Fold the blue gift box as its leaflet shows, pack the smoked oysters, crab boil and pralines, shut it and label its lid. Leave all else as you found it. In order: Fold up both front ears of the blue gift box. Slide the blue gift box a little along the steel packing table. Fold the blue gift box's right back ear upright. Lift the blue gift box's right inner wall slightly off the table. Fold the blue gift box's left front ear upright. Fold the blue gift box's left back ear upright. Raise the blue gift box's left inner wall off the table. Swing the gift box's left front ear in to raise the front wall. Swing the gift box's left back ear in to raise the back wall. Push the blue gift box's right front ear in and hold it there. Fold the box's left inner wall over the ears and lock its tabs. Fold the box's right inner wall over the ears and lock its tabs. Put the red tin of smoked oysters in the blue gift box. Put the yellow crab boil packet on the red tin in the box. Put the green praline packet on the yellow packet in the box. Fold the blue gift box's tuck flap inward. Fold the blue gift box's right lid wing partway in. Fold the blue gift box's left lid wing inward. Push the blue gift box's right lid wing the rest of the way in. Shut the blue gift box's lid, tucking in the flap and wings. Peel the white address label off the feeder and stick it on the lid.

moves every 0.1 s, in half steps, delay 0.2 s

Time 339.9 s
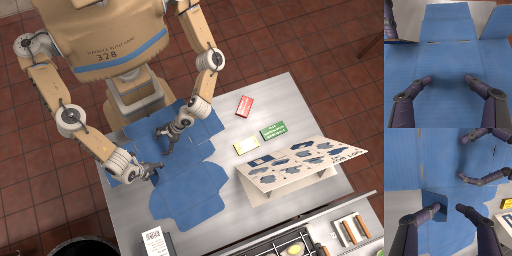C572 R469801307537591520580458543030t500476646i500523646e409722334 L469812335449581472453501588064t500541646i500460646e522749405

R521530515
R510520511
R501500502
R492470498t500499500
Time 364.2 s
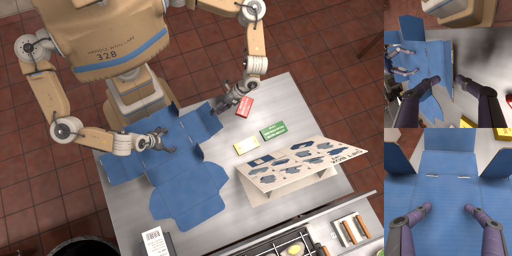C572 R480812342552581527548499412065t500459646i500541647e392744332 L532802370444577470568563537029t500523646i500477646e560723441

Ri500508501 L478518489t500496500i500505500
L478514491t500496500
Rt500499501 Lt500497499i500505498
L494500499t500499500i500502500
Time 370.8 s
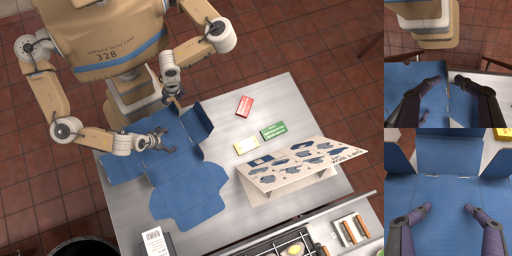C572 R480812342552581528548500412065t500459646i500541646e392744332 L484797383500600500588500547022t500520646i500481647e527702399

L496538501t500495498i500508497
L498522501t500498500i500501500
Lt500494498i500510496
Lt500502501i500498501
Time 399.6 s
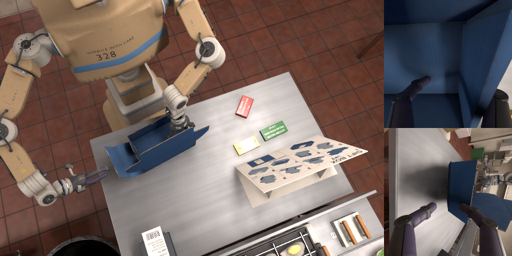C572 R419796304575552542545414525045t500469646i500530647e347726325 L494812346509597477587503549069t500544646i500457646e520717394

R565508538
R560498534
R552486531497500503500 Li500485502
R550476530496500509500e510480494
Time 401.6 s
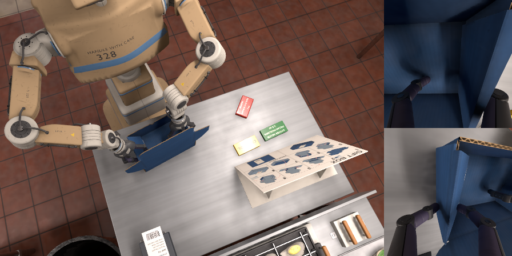C572 R449804321541590488581470551030t500476644i500523645e371717321 L494812346509597477587503549070t500544646i500456646e521717394

R495508503465508502500t500506499i500490498
R495510503465508502500t500507498i500489497 Li500486501
R495510503463508502500t500507498i500488497
R493512504461510501500t500507498i500487497
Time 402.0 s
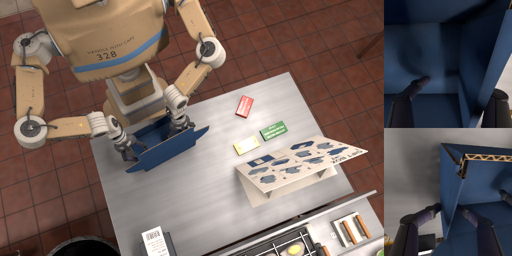C572 R448805321539583461584485552020t500482644i500519644e378719322 L494812346509597477587503549071t500544646i500456646e521717394

R491514502462510504500t500508498i500486496
R491514502464508504500t500508498i500485496e594538538
R493510503477506503500t500509497i500484495e572524533 Li500487501
R496506501489504502500t500509497i500483494
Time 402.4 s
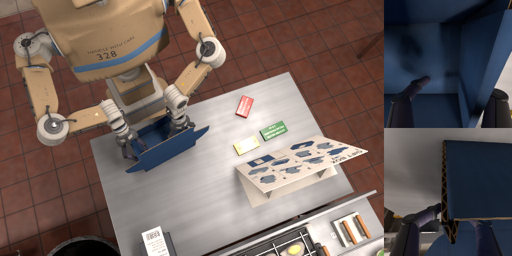C572 R447806321536572441586497550015t500485644i500516644e394724327 L494812346509597477587503549071t500544646i500456646e520717394

Rt500512496i500483494
Rt500513495i500482493 Li500488502
Rt500513495i500481493 Li500488502
Rt500514494i500479491 Li500488502
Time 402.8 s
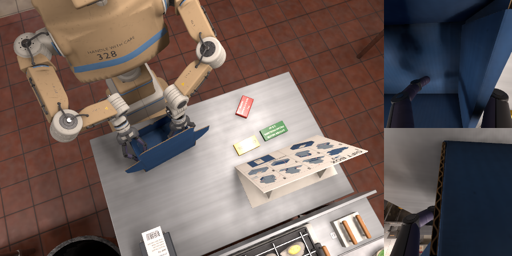C572 R447806321536569437587500549013t500485644i500515644e399726329 L494812346509597477587503549071t500544646i500456646e520717394

Rt500515494i500478491 Li500488502
Rt500516493i500477490
Rt500517493i500476489 Li500488502
hold
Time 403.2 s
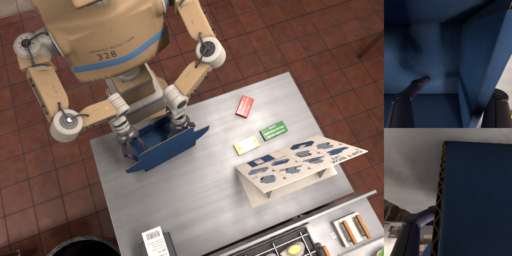C572 R447806321536569437587500549011t500486644i500513644e399726329 L494812346509597477587503549070t500544646i500456646e520717394

Rt500518492i500474488 Li500488502
Rt500518491i500473486
Rt500519491i500472486
R496500501t500520490i500472485e504494501
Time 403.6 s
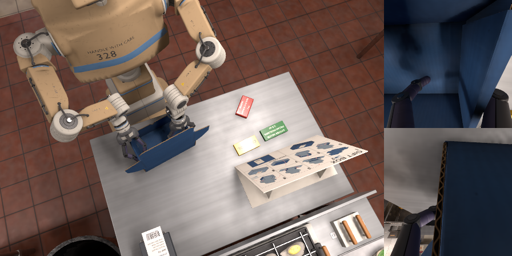C572 R447806321536569437587500549010t500486644i500513644e399726329 L494812346509597477587503549070t500544646i500457646e520717394

R496498501i500471484e506490501
Rt500522489i500469483e504494501 Li500488502
Rt500523488i500468481
Ri500467481
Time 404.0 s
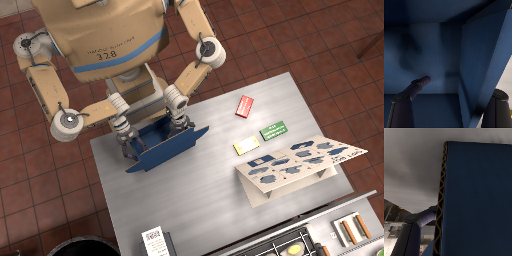C572 R447806321535569437587500549009t500487644i500513644e400724330 L494812346509597477587504548070t500544646i500457646e520717394

Rt500524487i500466479
hold
hold
hold
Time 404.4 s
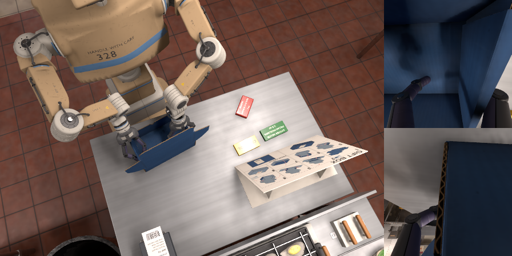C572 R447806321535569437587500549008t500488644i500513644e400724330 L494812346509597477587503548070t500544646i500457646e521717394

R498510501t500521488i500468481
R498520501t500517492i500474487
R497528503t500513494i500479490
R499530504t500510496i500485494
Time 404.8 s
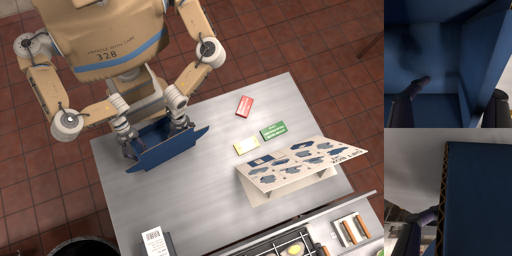C572 R447807320535569436587501549003t500489643i500509643e399725329 L494812346509597477587503549070t500544646i500457647e520717394

R499528504t500509497i500488496
R499528504t500508497i500490496
Rt500508497i500491497
R498522501t500507497i500493497
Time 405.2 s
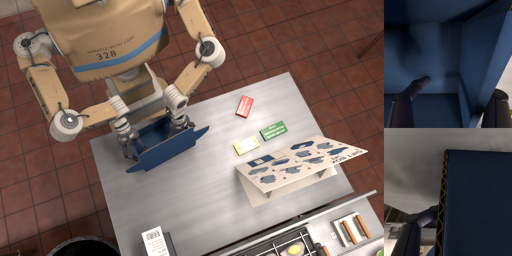C572 R447810321534570438587500549004t500487644i500508643e398726329 L494812346509597477587503549070t500544646i500457647e520717394

Li500489501
Ri500494498
R498518500t500507498
Rt500505498i500496498 L497514503
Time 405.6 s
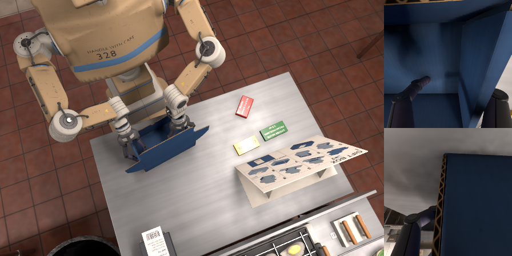C572 R447811321534572439587501549005t500487644i500508643e398726329 L494812346509597477587503549070t500544646i500456646e520717394

R498512500t500502499i500498499 L497492503
R498506500t500499500i500501500 L498464501i500490502
R498500500t500497500i500503500 L498428500i500497500
R498494500t500495500i500505500 L499404504t500502500i500497499e498432501
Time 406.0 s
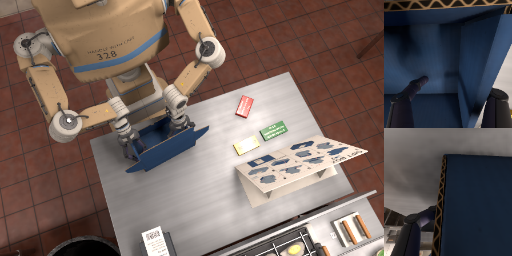C572 R447811321533572439587500549006t500486645i500509643e398726329 L494809346510597478587502549079t500544646i500447648e520716394

R500490500t500491501i500512502 L514404511502504499500t500499500i500505499
R500486502t500493501i500512503 L532418520502512499500t500504500i500502499
R498472508499500498500e514480501 L558444532502520499500i500503499
R497456512502500500500e522454501 L578464543502528499500t500502500i500500499
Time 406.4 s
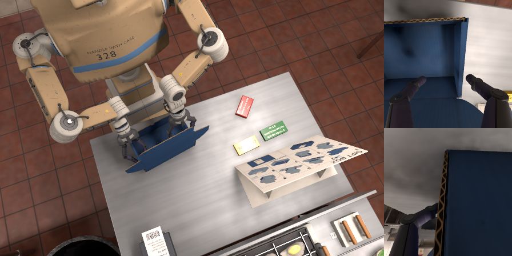C572 R447809320534570438587500549025t500477645i500519645e399726329 L497791347511597479589500546078t500544646i500450647e524702396

R494440515503500503500e529426507 L593480550504532501500t500496500i500506500
R492428517505500505500e526404512 L597490551504534501500t500501500i500501500
R490424518507500506500t500499500i500501500e517394514 L597502551504534501500t500497500i500508500
R490428518509500506500e503394515 L597510551502534500500t500503500i500501500
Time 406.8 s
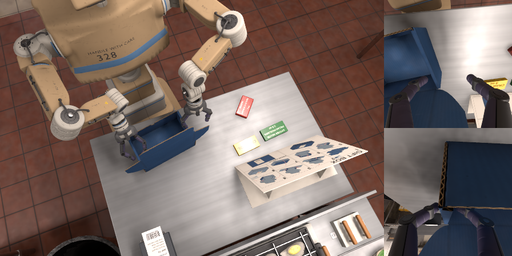C572 R446798323534572440587500549030t500476646i500523646e404712331 L515786356506597479597499525075t500545646i500453646e541698410

R493454513e499434512 L595512549502534499500t500502500i500499500
L595516549502534499500
L595518549504534499500
L597518549504534499500e531506563
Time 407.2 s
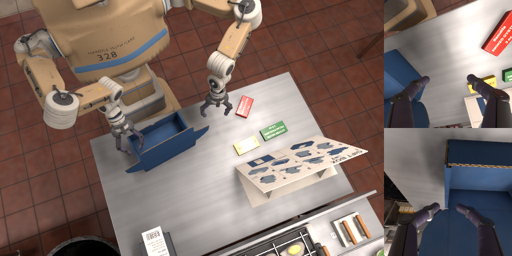C572 R445789325532575443587501549031t500475646i500524646e405698334 L535789366501598479600499501077t500547646i500454646e553700427

L595518549502536499500
L593518548502536500500
L595518551502536500500
R496498501 L590516548502532499500e509520523
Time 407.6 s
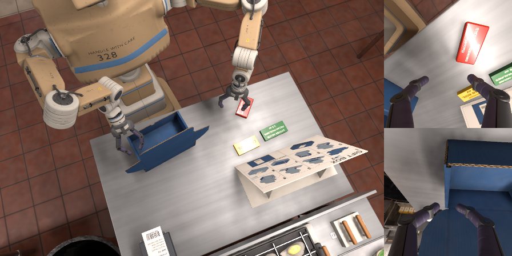C572 R445789325532575443587500549032t500475646i500524646e405698334 L555794376496598482597500477078t500547646i500453646e559702439

L555508529502520499500e504516507
L518500510
L498496501500502498500
hold
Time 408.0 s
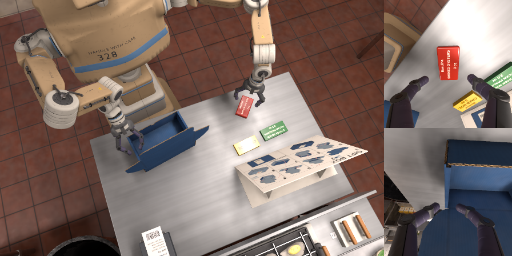C572 R445789325532575443587501549032t500475646i500524646e405698333 L568796383493598484593501462078t500547646i500453646e561705443

hold
hold
hold
R495498503
R493498503
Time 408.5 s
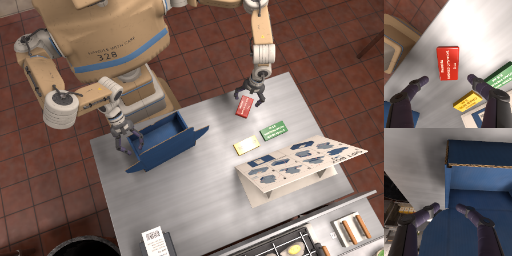C572 R445789325532575443587501549032t500475646i500524646e405698333 L568796383493598484592500462078t500547646i500453646e561705443

hold
L498498501
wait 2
R483492510504492507500e484478496 L498526500
R467486519509484514500e468458495 L498556500500502500500
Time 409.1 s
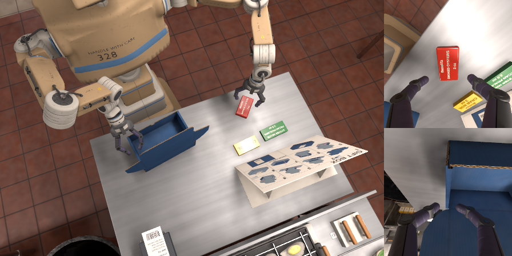C572 R444789325532575443587501549032t500475646i500524646e405698333 L568796383493598484592500462078t500547646i500453646e561705443

R460482522510478519500e455456490 L498562501
R462482522510478519500 L497548503t500494500i500506500
R462480524510478519500 L497538503t500488500i500512500
R462482524512478519500 L497532503t500489500i500512500
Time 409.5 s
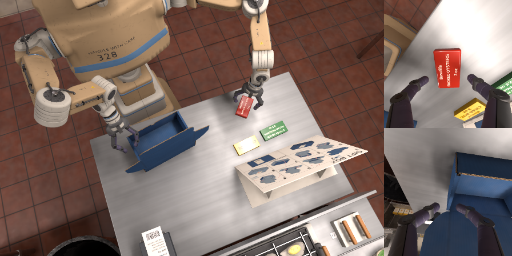C572 R437786329530582452579507561032t500475646i500524646e398690332 L568808383493599484592500461076t500546646i500454646e560711440

R462482524512478519500 L498518501t500489500i500512500
R464484520510480519500 Lt500497500i500505500
R476490515507486512500 Lt500495499i500508499
Lt500493499i500512498
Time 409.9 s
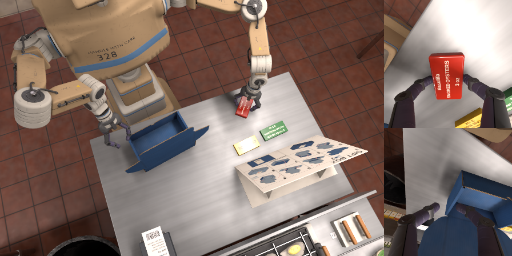C572 R431783333526589461569511572032t500475646i500524646e387685330 L568812383493598484592500461055t500536646i500464646e560713439

R498498501 L498500501
Lt500490499i500514498
Li500514498
L498496501
